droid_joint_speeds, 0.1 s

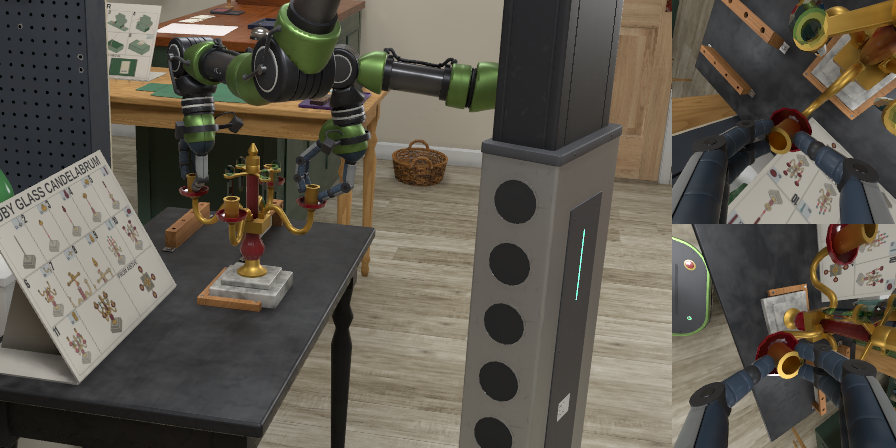R joints -28 -16 113 3 -109 12, 364 -82 963, 44 13 -89, 85 25 46, 20, tips 0 -18 144, 12 20 146, -12 19 146. L joints -22 22 68 -2 -106 -12, 583 3 963, 33 -25 -91, -76 50 -41, 20, tips 0 19 144, 12 -19 146, -12 -18 146. Torso joints 822. Base. Camera -648 1371 1491, 52 -79 -32, -83 -56 3

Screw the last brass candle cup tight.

[-0.15, 0.15, -0.12, 0.40, 0.37, 2.27, 0.96, 0.000, 0.000, 0.000, 0.000, 0.000, 0.000, 0.000, 0.000, 0.000, 0.11, 0.17, -0.29, -0.38, 0.53, -2.18, 0.96, 0.000, 0.000, 0.000, 0.000, 0.000, 0.000, 0.000, 0.000, 0.000, 0.000, 0.000, 0.000, 0.00]
